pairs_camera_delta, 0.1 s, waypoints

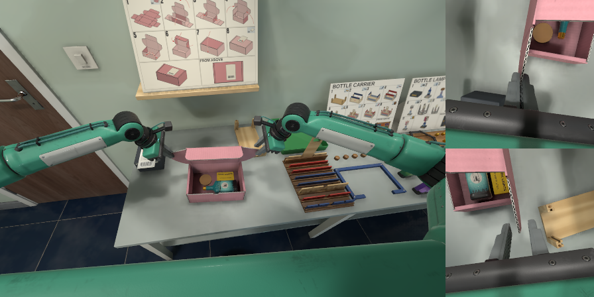R 142 1 683, -37 45 81, -4 -88 47, 26. L -207 24 680, 35 43 84, 7 87 -48, 2. Base. Head -4 50. Camera 1441, 0 -64 -77

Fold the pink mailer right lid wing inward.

R: position x=-5 y=+7 z=+12 rotation rx=+0.1 ry=+0.1 rz=+0.1 | L: position x=+0 y=+2 z=+3 rotation rx=-0.4 ry=-0.4 rz=+0.2 grip=-2 | base forward=+0 left=+1 turn_left=+0.0 | head pan=-0.5 tilt=+0.0
